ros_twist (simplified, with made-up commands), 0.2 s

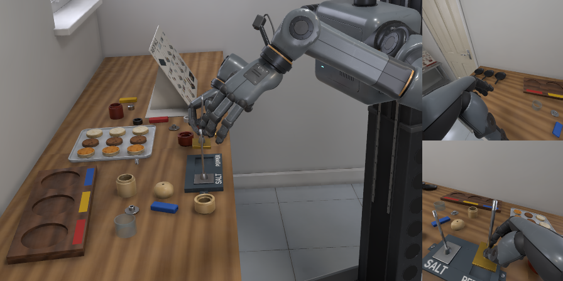R 489 -171 959, 17 41 -89, 92 -38 0, 0, tips 23 38 124, 24 56 123, 6 44 75, -13 40 67. L 599 337 1205, 14 -43 -89, -91 -41 5, 96, tips 17 13 122, 29 -106 123, 6 -107 125, -18 -107 121. Base. Camera 973 1288 1610, -30 -86 -41, -93 35 -6

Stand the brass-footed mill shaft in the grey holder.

right_twist: {linear: {x: -0.003, y: -0.002, z: -0.108}, angular: {x: 0.00, y: 0.00, z: 0.00}}
right_gripper: {position: 0.000}
right_thumb: {thumb_x: 0.000, thumb_y: 0.000, thumb_z: 0.000}
right_index: {index_x: 0.000, index_y: 0.000, index_z: 0.000}
right_middle: {middle_x: 0.000, middle_y: 0.000, middle_z: 0.000}
right_ring: {ring_x: 0.000, ring_y: 0.000, ring_z: 0.000}
left_twist: {linear: {x: 0.000, y: 0.000, z: 0.000}, angular: {x: 0.00, y: 0.00, z: 0.00}}
left_gripper: {position: 0.096}
left_thumb: {thumb_x: 0.000, thumb_y: 0.000, thumb_z: 0.000}
left_index: {index_x: 0.000, index_y: 0.000, index_z: 0.000}
left_middle: {middle_x: 0.000, middle_y: 0.000, middle_z: 0.000}
left_ring: {ring_x: 0.000, ring_y: 0.000, ring_z: 0.000}
cmd_vel: {linear: {x: 0.000, y: 0.000}, angular: {z: 0.00}}
